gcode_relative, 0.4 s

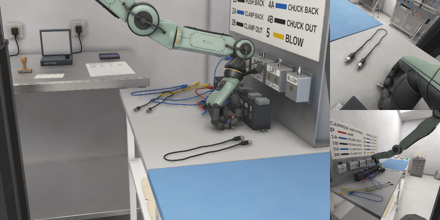R 646 -152 0, 23 -15 -96, -95 -25 -19, 0, tips 22 42 128, 25 68 130, 8 53 83, -13 49 74. Base. Camera 219 -1326 477, 17 93 -32, 98 -18 -1

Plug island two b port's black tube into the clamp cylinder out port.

G91 G1 X0.0 Y0.0 Z0.0 A0.0 B0.0 C0.0 S0.2
M100 (thumb) 0.8 2.9 -0.3
M100 (index) 1.3 -2.5 -0.9
M100 (middle) 0.1 0.1 -4.3
M100 (ring) 0.0 1.1 -3.9
